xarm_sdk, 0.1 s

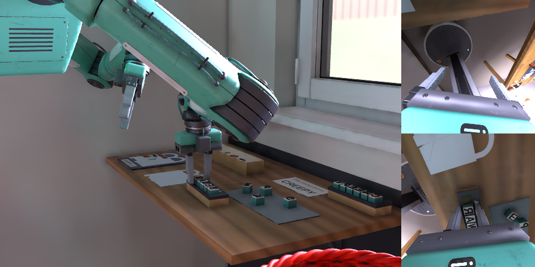R 458 -93 43, 1 1 -100, 97 -22 1, 34. L 274 -55 208, -39 -21 -89, -38 -85 37, 110. Camera -212 -1104 393, 55 82 -19, 83 -56 -1
right.set_servo_cartesian([458.0, -93.0, 43.2, 179.5, -0.6, 77.0])
right.set_gripper_position(261)
left.set_servo_cartesian([274.1, -55.4, 208.5, 157.5, 14.7, -30.1])
left.set_gripper_position(850)

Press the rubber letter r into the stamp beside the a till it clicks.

right.set_servo_cartesian([458.0, -93.1, 43.3, 179.6, -0.5, 77.0])
left.set_servo_cartesian([274.0, -55.4, 208.4, 157.5, 14.7, -30.1])
